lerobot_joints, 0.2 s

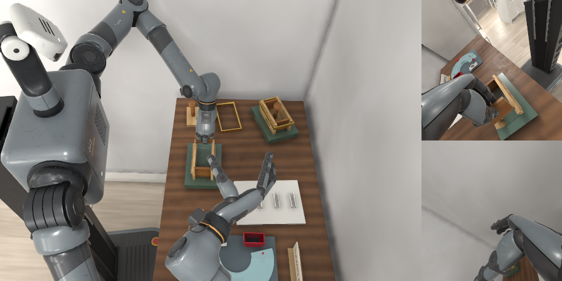R joints 7 44 24 120 -76 59 -118, 467 -194 1443, 5 100 3, 99 -5 -10, 96, tips 17 -13 122, 29 106 123, 6 107 125, -18 107 121. L joints 60 83 -83 127 97 -49 -51, 421 214 1010, 5 22 -97, 15 96 23, 1, tips 17 -36 123, 24 -55 124, 6 -53 125, -13 -42 57. Torso joints 825. Camera 364 -571 2024, 7 60 -80, 99 -11 0
{"right_j1.pos": 7.1, "right_j2.pos": 44.4, "right_j3.pos": 24.3, "right_j4.pos": 119.6, "right_j5.pos": -75.9, "right_j6.pos": 58.6, "right_j7.pos": -117.7, "right_grip.pos": 100, "right_thumb_x.pos": 16.8, "right_thumb_y.pos": -12.7, "right_thumb_z.pos": 121.9, "right_index_x.pos": 29.1, "right_index_y.pos": 106.0, "right_index_z.pos": 123.5, "right_middle_x.pos": 5.6, "right_middle_y.pos": 107.0, "right_middle_z.pos": 124.6, "right_ring_x.pos": -18.0, "right_ring_y.pos": 106.8, "right_ring_z.pos": 121.1, "left_j1.pos": 60.0, "left_j2.pos": 83.3, "left_j3.pos": -82.8, "left_j4.pos": 126.7, "left_j5.pos": 96.6, "left_j6.pos": -48.6, "left_j7.pos": -51.3, "left_grip.pos": 2, "left_thumb_x.pos": 16.7, "left_thumb_y.pos": -36.1, "left_thumb_z.pos": 122.8, "left_index_x.pos": 24.2, "left_index_y.pos": -54.7, "left_index_z.pos": 124.4, "left_middle_x.pos": 5.6, "left_middle_y.pos": -53.5, "left_middle_z.pos": 124.7, "left_ring_x.pos": -13.4, "left_ring_y.pos": -41.7, "left_ring_z.pos": 56.9, "t1.pos": 824.5}

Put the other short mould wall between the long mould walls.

{"right_j1.pos": 7.1, "right_j2.pos": 44.4, "right_j3.pos": 24.3, "right_j4.pos": 119.6, "right_j5.pos": -75.9, "right_j6.pos": 58.6, "right_j7.pos": -117.7, "right_grip.pos": 100, "right_thumb_x.pos": 16.8, "right_thumb_y.pos": -12.7, "right_thumb_z.pos": 121.9, "right_index_x.pos": 29.1, "right_index_y.pos": 105.9, "right_index_z.pos": 123.5, "right_middle_x.pos": 5.6, "right_middle_y.pos": 107.0, "right_middle_z.pos": 124.6, "right_ring_x.pos": -18.0, "right_ring_y.pos": 106.8, "right_ring_z.pos": 121.1, "left_j1.pos": 59.9, "left_j2.pos": 83.1, "left_j3.pos": -82.8, "left_j4.pos": 126.1, "left_j5.pos": 97.1, "left_j6.pos": -48.9, "left_j7.pos": -52.9, "left_grip.pos": 0, "left_thumb_x.pos": 21.5, "left_thumb_y.pos": -67.8, "left_thumb_z.pos": 107.8, "left_index_x.pos": 23.2, "left_index_y.pos": -38.0, "left_index_z.pos": 116.5, "left_middle_x.pos": 5.6, "left_middle_y.pos": -36.5, "left_middle_z.pos": 114.6, "left_ring_x.pos": -13.3, "left_ring_y.pos": -41.8, "left_ring_z.pos": 56.8, "t1.pos": 824.5}
